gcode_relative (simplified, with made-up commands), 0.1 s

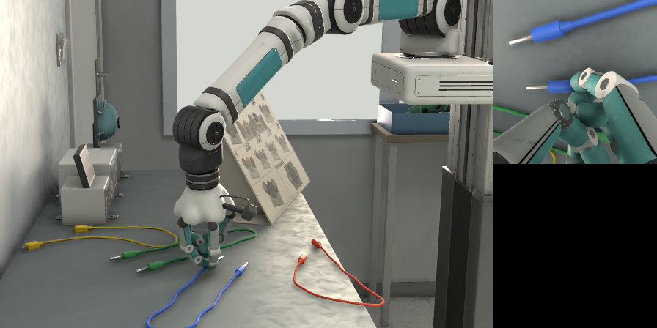R 577 436 25, -6 -16 -98, 100 -6 -5, 13, tips 0 31 92, 9 -6 147, 2 7 145, 5 -2 127, 18 4 109. Base. Camera 616 1827 515, -8 -97 -22, -100 8 1

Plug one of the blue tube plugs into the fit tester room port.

G91 G1 X0.2 Y0.9 Z5.3 A0.0 B0.0 C0.0 S15.8
